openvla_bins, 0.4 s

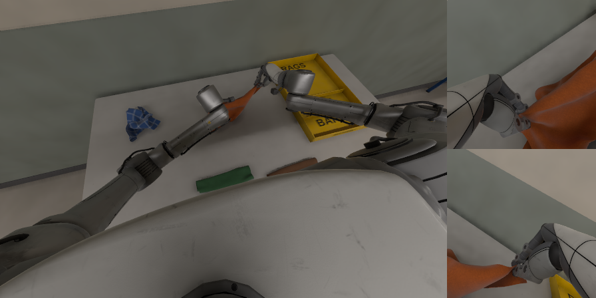R 168 -320 726, -28 9 95, -35 -93 -2, 0, tips 17 42 135, 26 53 135, 6 52 136, -11 47 60. L -64 -201 759, 2 38 92, 32 87 -37, 0, tips 17 -40 135, 27 -52 135, 7 -52 135, -11 -47 60. Base. Camera 1462, 0 -44 -90

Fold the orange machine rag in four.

126 125 120 130 132 131 0 128 128 128 128 128 128 128 128 128 128 128 128 122 115 97 137 126 129 0 128 128 128 128 128 128 128 128 128 128 128 128 128 128 128
